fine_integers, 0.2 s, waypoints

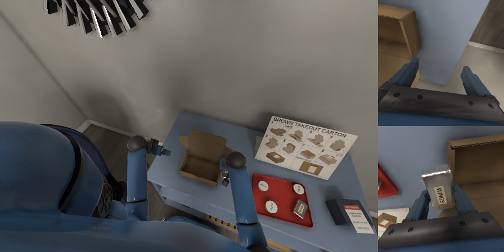R 467 -60 918, 24 2 -97, -10 99 0, 55. L 423 313 962, 42 -13 -90, 3 99 -13, 94. Base. Head 20 52. Camera 101 26 1701, 58 21 -79, 34 -94 0
46719,-5999,91792,-1468,28911,149,5469,42293,31308,96215,43,26984,-1807,9400,0,0,0,3519,9084

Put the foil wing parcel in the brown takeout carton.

46827,-736,91765,-1216,28924,117,5297,42256,31313,96223,44,26980,-1818,9400,-1,1,5,3529,9084
